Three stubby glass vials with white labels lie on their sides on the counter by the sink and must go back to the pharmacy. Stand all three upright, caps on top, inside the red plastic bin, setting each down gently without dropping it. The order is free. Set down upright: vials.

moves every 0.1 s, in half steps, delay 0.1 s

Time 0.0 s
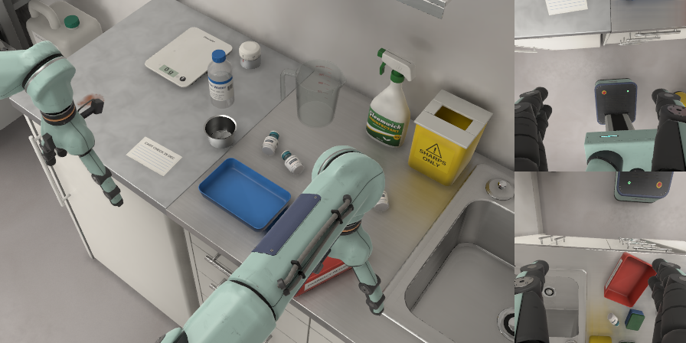C552 R532739381500600500422500563152t500408677i515590678m485590678e478672310 L411740439500600500578500437152t500592677i515409678m485409678e332657401

hold
R503502505502506499500t500504500i500497500m500497500 L503500501499502498500t500496500i500504500m500504500
R507508514504514500500t500507500i500493500m500493500 L508502503497506495500t500493500i500508500m500508500
R515516531511530499500t500510500i500490500m500490500 L516506506494512492500t500490500i500510500m500510500
R525526548515546499500t500510500i500490500m500490500 L525510506491516486500t500490500i500510500m500510500
R532534562521558501500t500509499i500490499m500490499 L533512508489520481500t500491500i500510500m500510500
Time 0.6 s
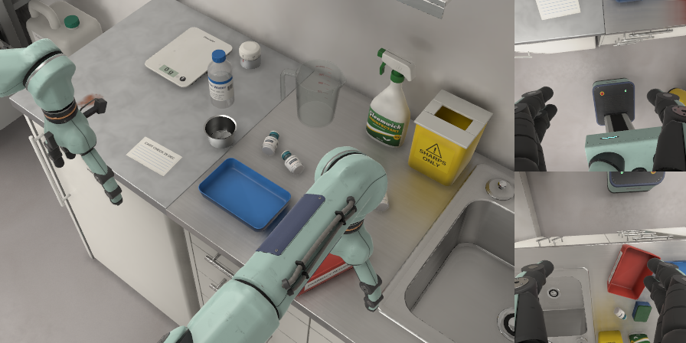C552 R534742386501600505433497574141t500417677i515581679m485581679e479674311 L413741440504600497574495433141t500583677i515419678m485419678e332657401

R537538571527568505500t500507499i500490499m500490499e508516530 L538514510489526477500t500493500i500510500m500510500
R541542576529574508500t500506500i500490500m500490500e504516536 L541516511490528476500t500494500i500510500m500510500
R541540580529576510500t500506500i500490500m500490500 L541516511491528473500t500494500i500511500m500511500
R542544582531578514500t500507500i500489500m500489500 L544516512490528471500t500493500i500511500m500511500
R544544581533578517500t500508500i500489500m500489500 L543516510490528471500t500493500i500511500m500511500
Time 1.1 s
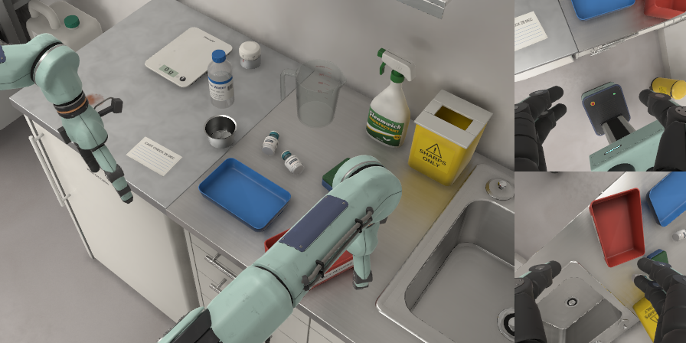C552 R544752406504596526492474596113t500429677i515565678m485565678e482680320 L424745442523596484552474419113t500571677i515436678m485436678e334660407

R544544581535574521500t500508500i500489500m500489500 L543516510492526470500t500492500i500511500m500511500
R545544583534572524500t500508500i500489500m500489500 L543518510493526468500t500492500i500511500m500511500
R545544583534572528500t500508500i500488500m500488500 L544518512495526467500t500491500i500511500m500511500
R543544584535570532500t500509500i500488500m500488500 L544518512497524466500t500491500i500511500m500511500
R544546581537568535500t500509500i500488500m500488500 L541516511498522468500t500491500i500512500m500512500
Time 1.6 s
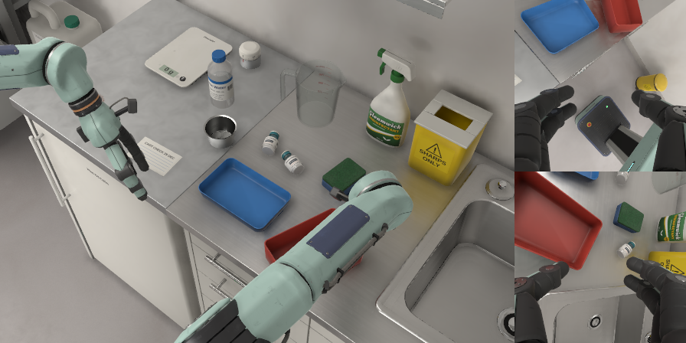C552 R556764428508587549559457568084t500441677i515548678m485548678e489691329 L437749445542586470521459411084t500559677i515452678m485452678e336665416

R544546581539566539500t500509500i500489500m500489500 L535514508498518472500t500491500i500512500m500512500
R542542577537560540500t500509500i500495500m500495500 L528512507498514479500t500491500i500512500m500512500
R538538568532552538500t500510500i500496500m500496500 L521508506499510485500t500490500i500506500m500506500
R528528553526540530500t500511500 L512502501499506489500t500489500i500505500m500505500
R520520537519528520500t500501500 Lt500489500i500503500m500503500
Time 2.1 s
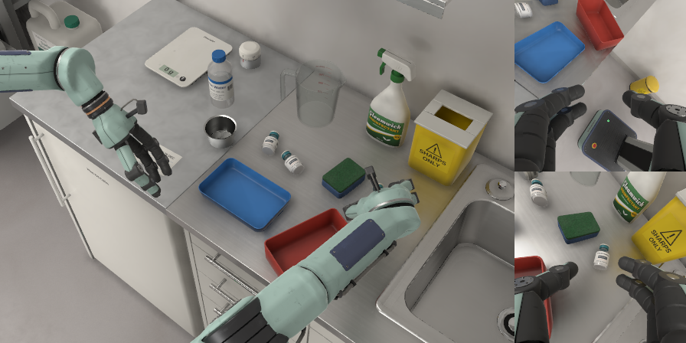C552 R566775448511573567595473514058t500456677i515536678m485536678e495709339 L445752446554576462500455410054t500544677i515467678m485467678e337671425

R510510522512516512500t500504499i500495499m500495499 L499500498t500489500
Rt500503500i500499500m500499500 Lt500497499i500503499m500503499
Rt500502500i500499500m500499500 Lt500495498i500506499m500506499
Rt500506499i500497499m500497499 Lt500498500i500501500m500501500
Rt500502500i500502500m500502500 Lt500494499i500502499m500502499
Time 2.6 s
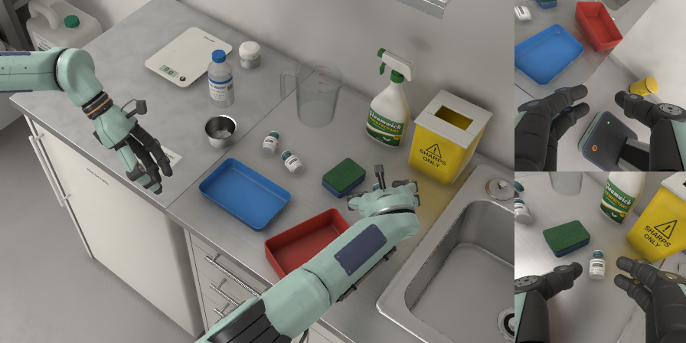C552 R568777452513569571598480502050t500461676i515533678m485533678e496715341 L445752446555575462499455411037t500533676i515473678m485473678e337672426

R501502502 Lt500499500i500497500m500497500
R502508504i500503501m500503501
R502518508 Lt500501501
R502530513
R502542517
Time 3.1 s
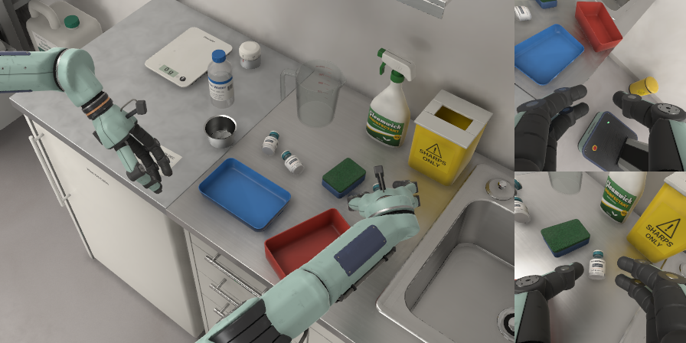C552 R569779453513569571598479502050t500463676i515535678m485535678e497717342 L445752446555575462499455411038t500531676i515471678m485471678e337672426

R503550521
R504550522
R503542521
R503530516
R503520510
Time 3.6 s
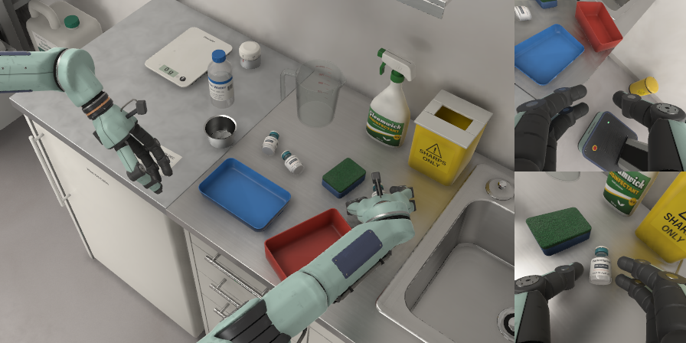C552 R569791459513569571598480503050t500463676i515535678m485535678e497729348 L445752446555575462499455411038t500531677i515470678m485470678e337672426

R501512506
R499506503
R501506502
hold
hold
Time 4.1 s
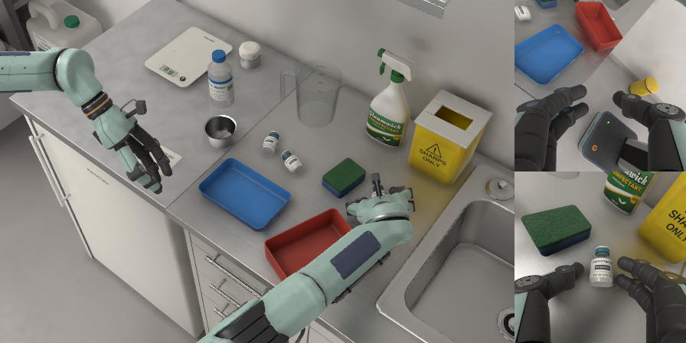C552 R570793460512569571598480502049t500464676i515535678m485535678e496733350 L445752446555575462499455411038t500531677i515470678m485470678e337672426

hold
Rt500503501i500496500m500496500
Rt500504501i500495500m500495500
Rt500504500i500495500m500495500
Rt500505500i500495500m500495500
Rt500505500i500495500m500495500
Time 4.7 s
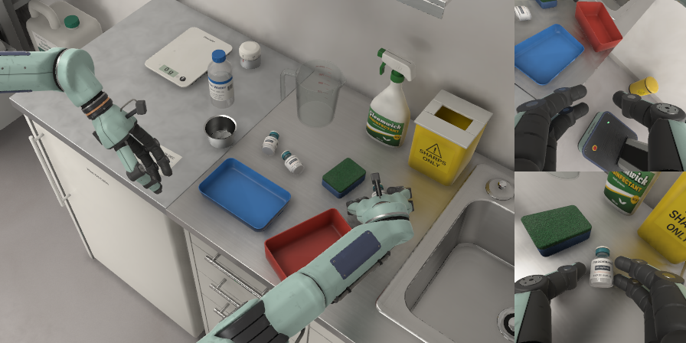C552 R569793460512569571598480503041t500467677i515531678m485530678e496734350 L445752446555575462499455411038t500531677i515470678m485470678e337672426

Rt500505500i500495500m500495500
Rt500505500i500495500m500495500
Rt500505500i500495500m500495500
Rt500500499i500495500m500499500
Rt500503499i500498499m500497499
Rt500508497i500495498m500494498
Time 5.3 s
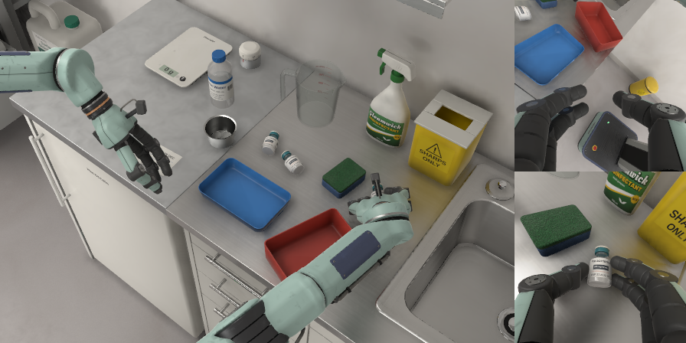C552 R570793460513569571598480502030t500472677i515524679m485525679e496734350 L445752446555575462499455411038t500531677i515470678m485470678e337672426

Rt500513496i500493497m500491497
R500498496i500492497m500491497 L503500501501502497500
R498488492t500511497i500493498 L507502501500504496500
R497470486t500509498i500494498m500493498 L515508504501508488500
R492450479500498500500t500508498i500495499 L525510506501512479500
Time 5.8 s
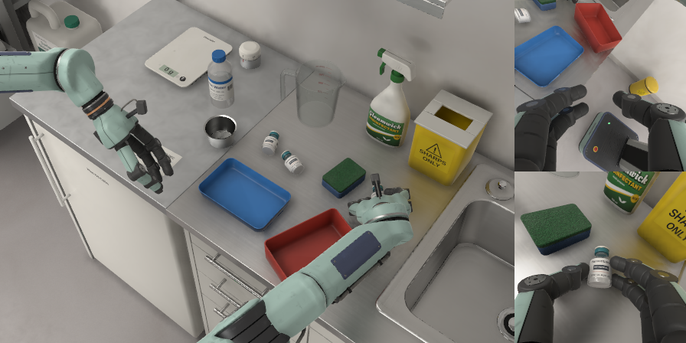C552 R570793459513569571598479502028t500473676i515523678m485525678e497732349 L446752446555574461497455411038t500531677i515470678m485470678e337672426

R482438471499494503500 L533514508500514473500
R462432467498486505500t500509497i500494498 L539516508500516469500
R441432466496476511500t500510497i500493498m500492498 L543518510502516463500
R419436470496466515500t500512496i500492497m500491497 L543520510504516462500
R405444473500460518500 L544520512504516462500
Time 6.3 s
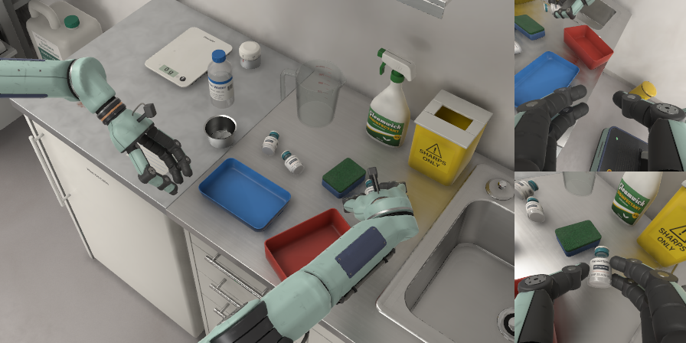C552 R562777452504570571598483512028t500473676i515523678m485525678e497715340 L455756448566559454474460412038t500531677i515470678m485470678e338683437

R395452476503456521500 L545520511506514462500
R389464474506452522500 L545520509505512460500
R385476474509450522500 L545518509505510460500
R385490474514452524500 L545520511505510460500
R383504475519454526500 L545520509508508461500
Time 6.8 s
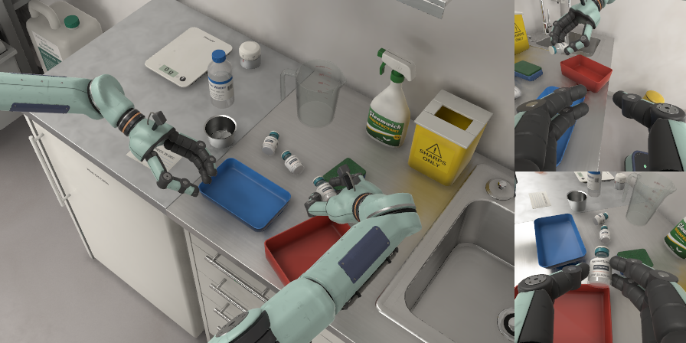C552 R533766445465565567588497548028t500474676i515523678m485525678e498709333 L467760451576537447452478415038t500531677i515470678m485470678e340702451

R388514476521456525500 L542520509507506463500
R398516478522462523500 L537516507506504466500
R421514483518472518500 L529514506505502473500
R445510487513480514500 L520508504502502481500
R467504492509488509500 L512502501502500490500
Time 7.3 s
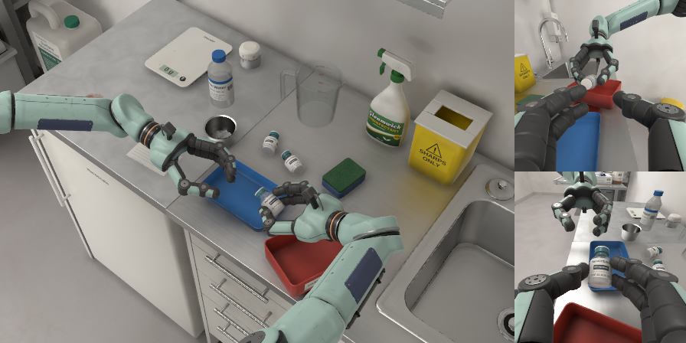C552 R506768439433544560567501575028t500474676i515523678m485525678e503713328 L478764453581515444443499418038t500531677i515470678m485470678e345724458

R486502498
R496500500 L500500500
hold
hold
L505500496
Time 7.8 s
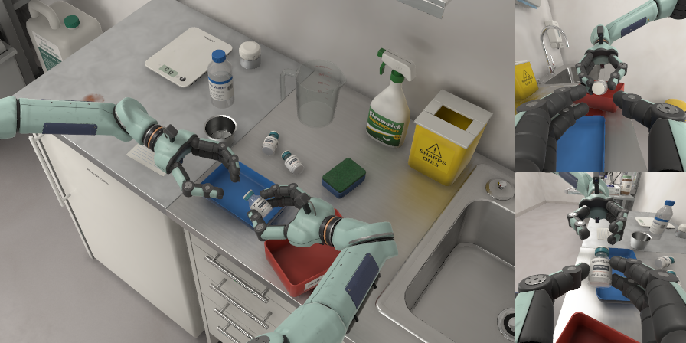C552 R502768438428539558563500578028t500474676i515523678m485525678e504715327 L480765453582512444443503418038t500531677i515470678m485470678e346728459

L512502492498502501500
L523506487496502502500
L531508485496502502500
L534506479496502502500
L534506479496502502500
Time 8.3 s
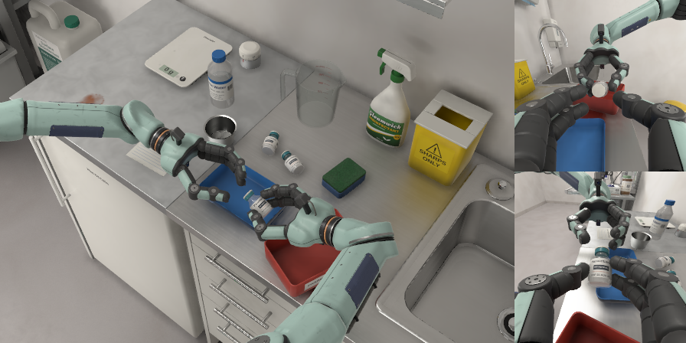C552 R502769438428539557563500578028t500474676i515523678m485525678e504716328 L484766451581512442442501419038t500531677i515470678m485470678e350729459

L529506482
L522506485
L513502489
L508500494
hold
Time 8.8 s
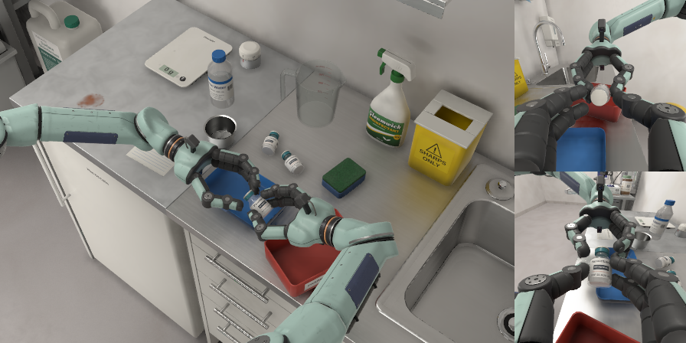C552 R502768438428539557563500578028t500474676i515523678m485525678e504716328 L491767446580511441441499419038t500531677i515470678m485470678e356731457

hold
hold
Lt500498500i500501501m500501501
Lt500494500i500504501m500504501
hold
Lt500494500i500506500m500506500
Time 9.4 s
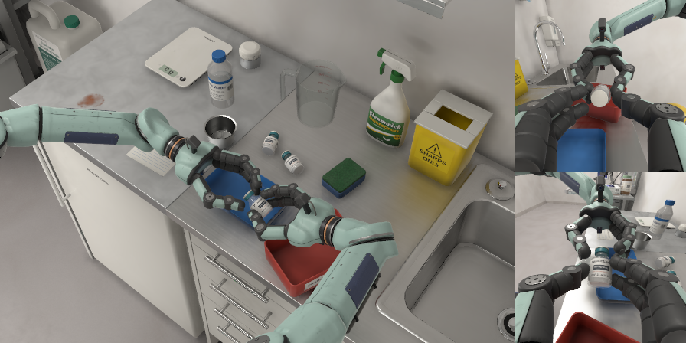C552 R502768438428539557563500578028t500474676i515523678m485525678e504716328 L491767446580512441441499419035t500529677i515471678m485471678e356731457

Lt500494500i500506500m500506500
Lt500495500i500506500m500506500
Lt500494500i500506500m500506500
Lt500500499i500506500m500506500
Lt500501499i500501499m500506499
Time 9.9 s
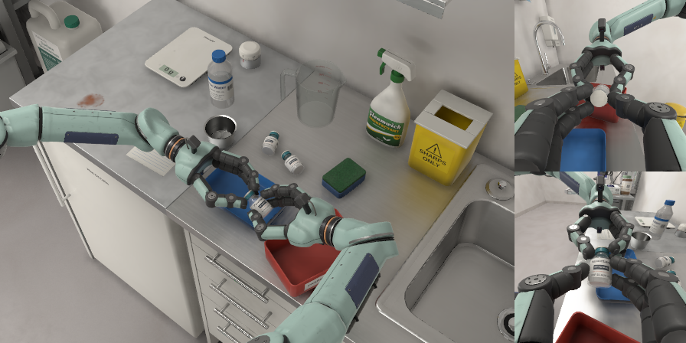C552 R502768438428539558563500578028t500474676i515523678m485525678e504716328 L491767446580512441441499419019t500521677i515479679m485480679e356731457

Lm500506499
Lm500506500
hold
Lm500501500
Lt500495498i500504499m500503498
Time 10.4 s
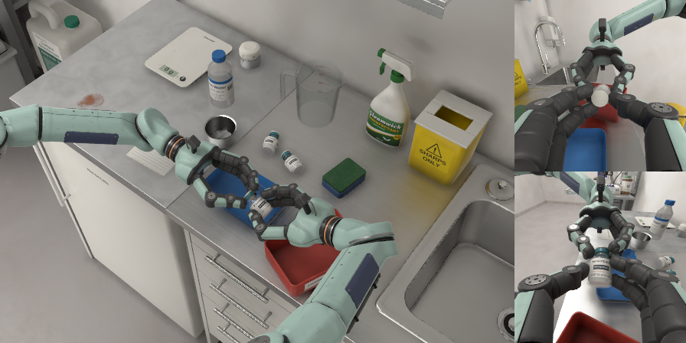C552 R502768438428539557563500578028t500474676i515523678m485525678e504716327 L491767446580512441441499419016t500522676i515481678m485486678e356731457

Lt500490497i500507498m500507496
Lt500488496i500509497m500509496
hold
Lm500509497
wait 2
Rt500506498i500496499m500495499
Rt500501500i500499500m500499500
Rt500499500i500501500m500501500
hold
Rt500499500i500501500m500501500
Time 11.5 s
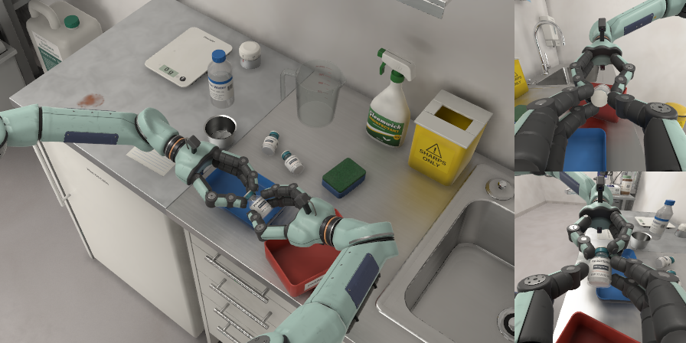C552 R502768438428539557563500578031t500472677i515524678m485526678e504716328 L491767446580512441441499419014t500521676i515482678m485487678e356731457

Ri500502500m500502500
Rt500495500i500505500m500505500
Rt500491500i500509500m500508500
Ri500508500m500507500
Rt500496500i500506500
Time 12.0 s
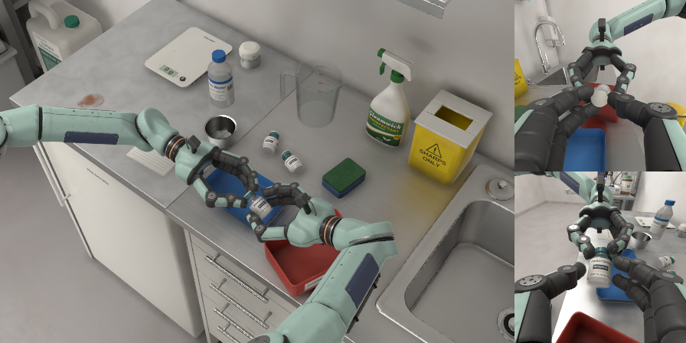C552 R502768438428539557563500578044t500465677i515531678m485532678e504716328 L491767446580512441441499419013t500521676i515482678m485488678e356731457

Rt500500499
Rt500501500
R503498496 L496498502
R511494490 L490494507498500501500
R523490484499502498500 L486484509499498507500
R540486481496506495500 L489476505503496516500
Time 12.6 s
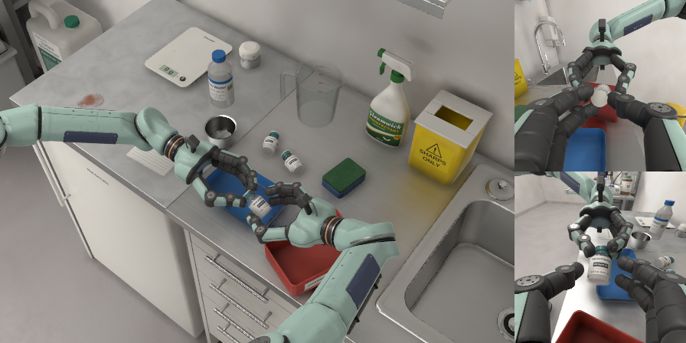C552 R502768437428539557563500578049t500464677i515535678m485535678e504715327 L490767447580512441441498419013t500521676i515482678m485488678e356731457

R557484484490512494500 L502464490505494529500
R571486490484520490500 L515456475507490541500
R575492499480526487500 L525456465509486547500
R572498507480530485500 L530466461510484548500e546388424
R567500514481532485500 L532476460511482546500e549412427
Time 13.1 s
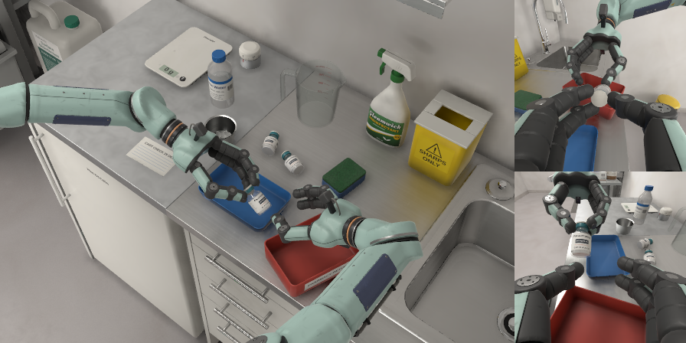C552 R518765434440550562573503568049t500464677i515535678m485535678e502712326 L492759444577537448450486415013t500521676i515482678m485488678e359707448

R565502515483534484500 L534486461512480543500e550432429
R565502515486534485500 L534496459512476543500e554446429
R564502513488534484500 L534502457511474541500e562456426
R560502513491534486500 L534506457513474540500e567466423
R553502512494532487500 L534510457515472540500e574478419
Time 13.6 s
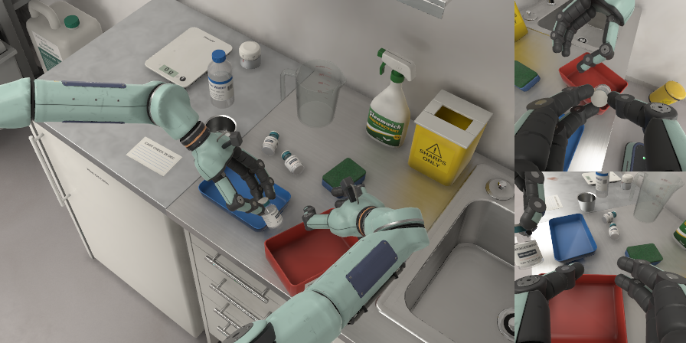C552 R536766438466566567590501544049t500464677i515535678m485535678e498706328 L500757433564569467474479406013t500521676i515482678m485488678e373690429

R543502510495526489500 L538514455517468540500e583492415
R532502507497520493500 L544516448523464542500e597512406
R521502506500512496500 L544516448525462541500e604528398
R510500502501506497500 L539518452524464535500e602542395
L531514463519470526500e590548401
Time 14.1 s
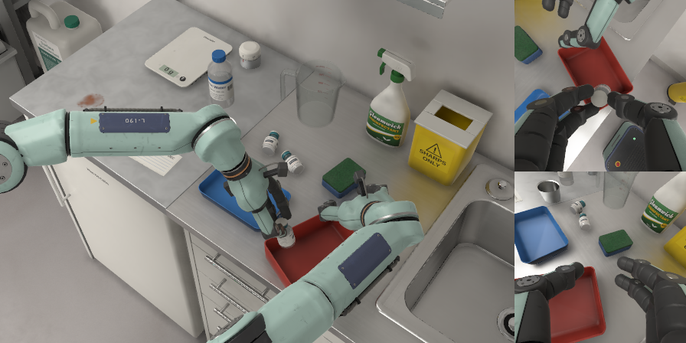C552 R547767440486570570597496524049t500464677i515535678m485535678e496702329 L510761422539592496508492401013t500521676i515482678m485488678e396690406

L522512472516480519500e568550425
L513506480510488511500
L505506493504494505500
hold
hold
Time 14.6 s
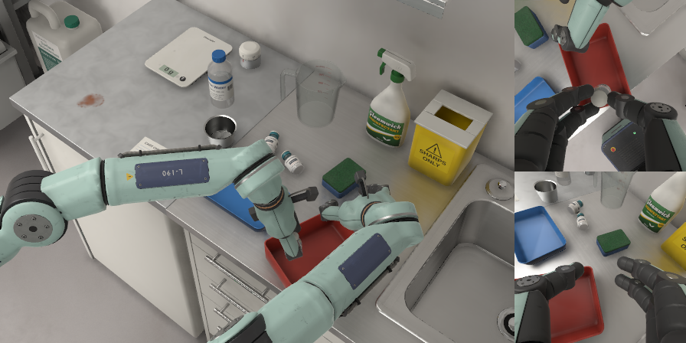C552 R548767440487570570597495523049t500464677i515535678m485535678e496702329 L515763416524596513525507404013t500521676i515482678m485488678e411699390

hold
L499508498501500502500
L500518500502500504500
L500534500503500505500
L500546500503500505500
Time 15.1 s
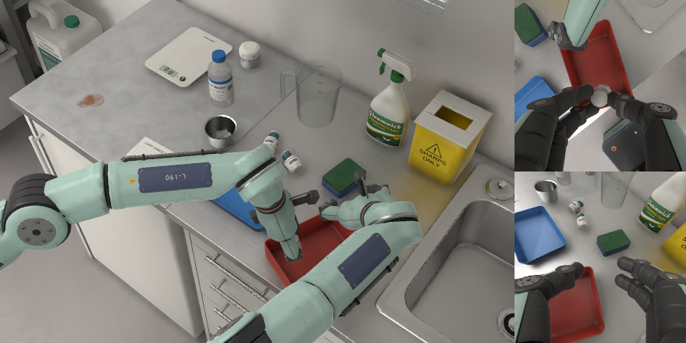C552 R548767440487570570597495524049t500464677i515535678m485535678e496702329 L515766416523596514525508404013t500521676i515482678m485488678e411701390

L500556500503498505500
L500554500503498505500
L500548500500500504500
L500536500499500503500i500509497m500507497
L500524500499500503500
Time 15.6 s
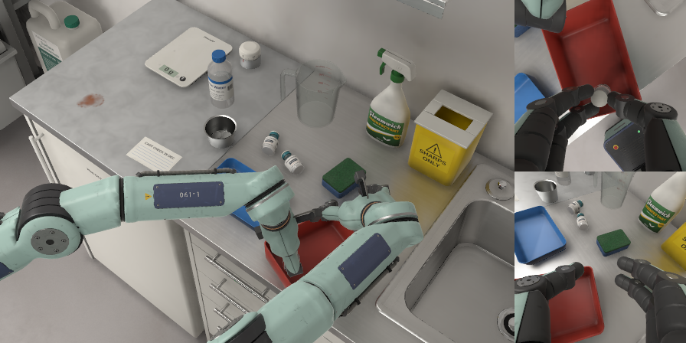C552 R548767440487570570597495523049t500464677i515535678m485535678e496702329 L515779416518597515526511404013t500521676i515482678m485488678e415707389

L500514500
L500508500
hold
hold
L500500500
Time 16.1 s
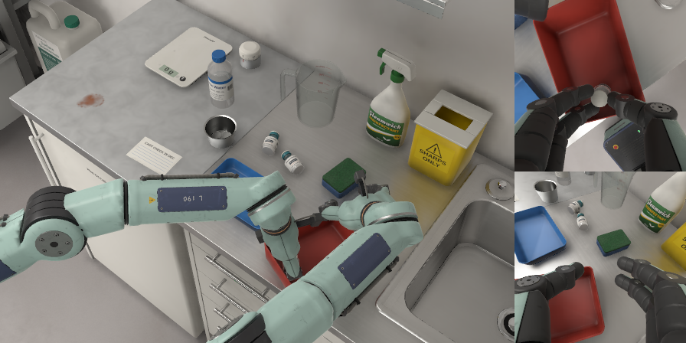C552 R548767440487570570597495524049t500464677i515535678m485535678e496702329 L515782416517597515525511404013t500521676i515482678m485488678e416709389

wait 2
Rt500497500i500503500m500504500 Lt500495499i500505499m500504499
Rt500495500i500505500m500506500 Lt500499500i500501500m500501500
Rt500495500m500505500 Lt500501500i500499500m500499500
hold
Lt500501499i500499499m500499499
Lm500499500
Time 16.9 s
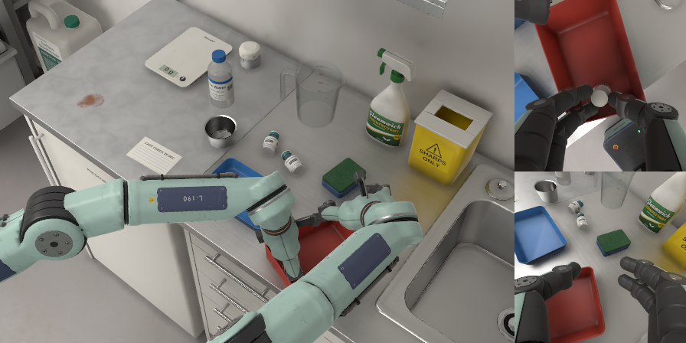C552 R548767440487570570597495524059t500459677i515540678m485540678e496702329 L515782416517597515525511404017t500523676i515480678m485486678e416709389

Lt500505500i500495500m500494500
Lt500508500i500491500m500486500
Lt500507501i500493501
Lt500503500i500497500m500492500
Lt500499500
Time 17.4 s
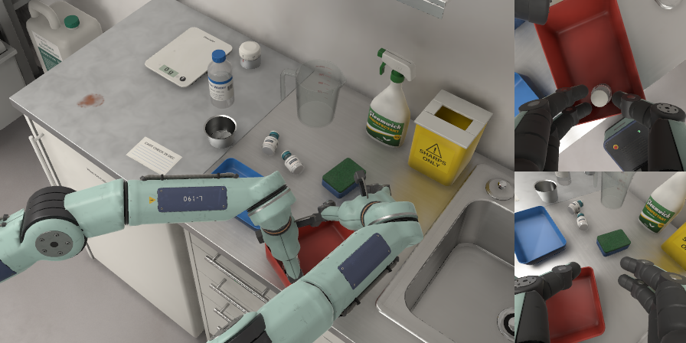C552 R548767440487570570597495524059t500459677i515540678m485540678e496702329 L515783416517597515525511404034t500530676i515472678m485474678e416709389

hold
R496502506 L497494499
R490504516 L496486497
R477508531 L493470499497498499500
R465512551 L487454504495496498500
R452516570 L474446519488492493500
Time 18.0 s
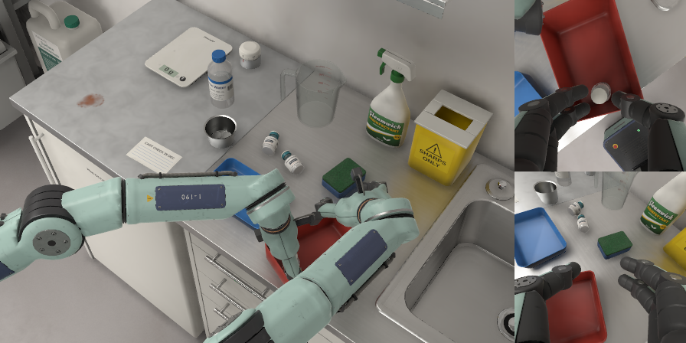C552 R546768444487570570597495524059t500459677i515540678m485540678e495702331 L514780416517597515526510404033t500529676i515473678m485473678e415707389

R445518583 L461446539475486485500
R440518587 L449454560464478480500
R441518584 L443466574454472478500
R446518577 L440476583449470478500
R456516566 L440478587447472479500
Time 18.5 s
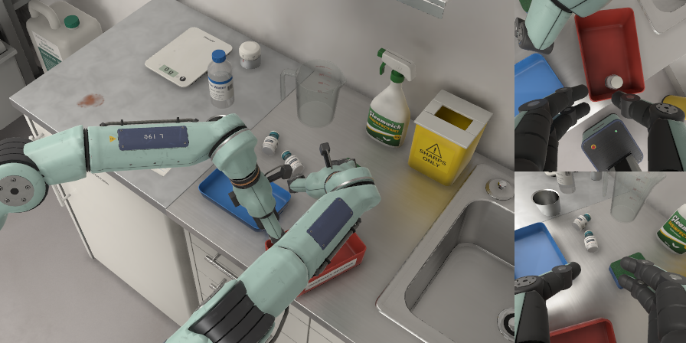C552 R531772464486571570597495524059t500458677i515540678m485540678e490707345 L504767427530595494540482410033t500529676i515473678m485473678e398693406

R462512559 L440480587444472481500
R471508545 L439480590441472484500
R479508530 L436482593438474486500
R490504516 L439484590440478487500
R496500506 L445486580444480490500
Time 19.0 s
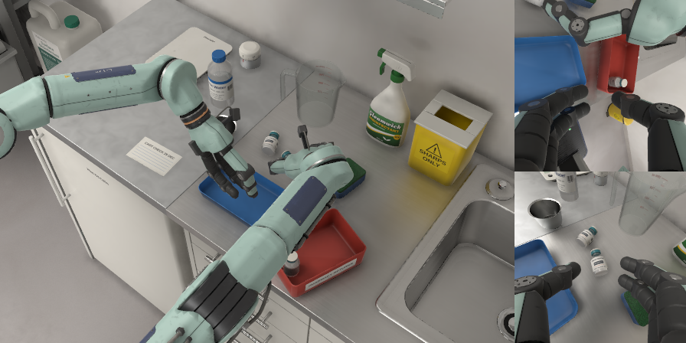C552 R522776478487571569597495524059t500458677i515540678m485540678e484712356 L489761449550577460554437444033t500529676i515473678m485473678e377697432

L457488563454486491500
L470492543467492496500
L485496523481496498500
L495498507
hold
